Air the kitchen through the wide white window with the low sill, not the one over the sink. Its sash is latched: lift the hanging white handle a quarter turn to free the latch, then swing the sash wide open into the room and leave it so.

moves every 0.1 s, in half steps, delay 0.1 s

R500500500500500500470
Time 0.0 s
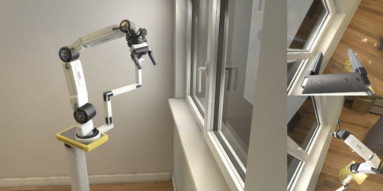C519 R507558508541577452419508442068

R505502504509508492500
R513506511521522482500
R526510517538540471500
R534514524552554461500
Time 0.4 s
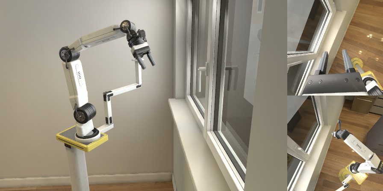C519 R509558509543578455414521453038

R539516528561564458500
R540516531567568460500
R540516531569570465500
R540516533572570468500
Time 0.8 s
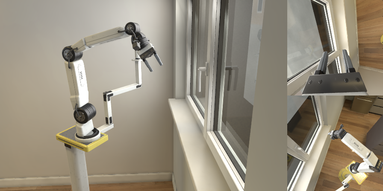C519 R517562515549582470417555513038

R541516533573572472500
R540516531574572475500
R540516531575572479500
R538516532577572484500
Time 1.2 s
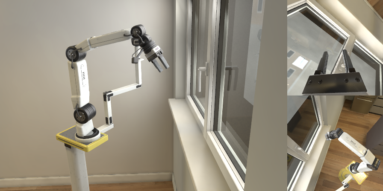C519 R526565522555583487453543577038

R540516533577570491500
R540514533578570495500
R540514533579570498500
R538514532580570502500
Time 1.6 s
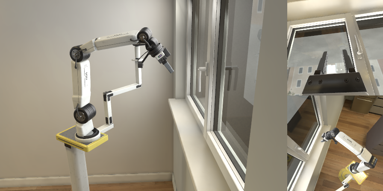C519 R534568529558581505503492600038

R538514532580568508500
R538514532580566513500
R538514532581566515500
R538514532582564520500
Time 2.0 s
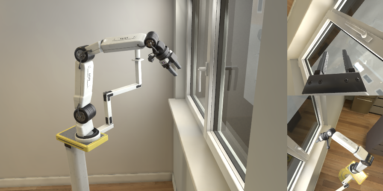C519 R542571536560577522549442565038

R538514532582562526500
R538514532581560530500
R538514532579560534500
R535514533580558538500
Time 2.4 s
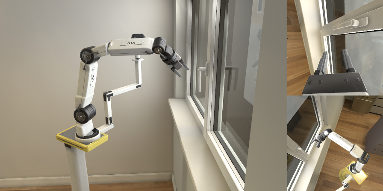C519 R551574543560570539577436497038

R535512533579554540500
R534510531575548541500
R529510525563540539500
R523508520550530532500
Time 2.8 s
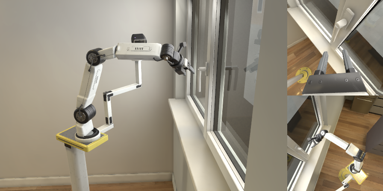C519 R558577549558561554578478441038

R513504513531518521500
R504502506514508509500
hold
hold
